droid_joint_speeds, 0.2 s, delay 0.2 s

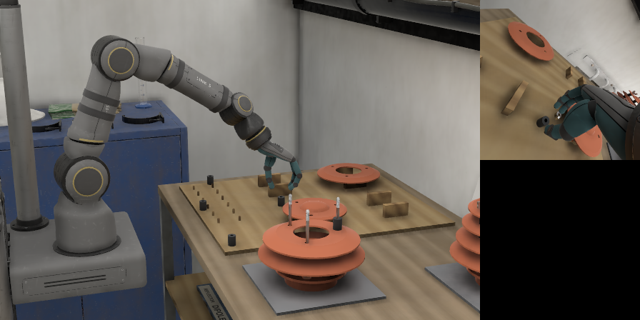R joints -10 13 -1 110 -37 29 57, 528 35 63, 0 0 -100, 94 -34 0, 32, tips 13 17 105, 20 61 105, 5 62 105. Torso joints 472. Base. Camera -35 -1578 628, 26 92 -28, 96 -28 -1

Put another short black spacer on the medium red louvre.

[-0.11, 0.14, -0.11, 0.13, -0.28, -0.22, 0.34, 0.73, -0.001, 0.034, 0.000, 0.000, -0.027, 0.000, 0.000, -0.025, 0.000, 0.000, 0.000, 0.000, 0.00]
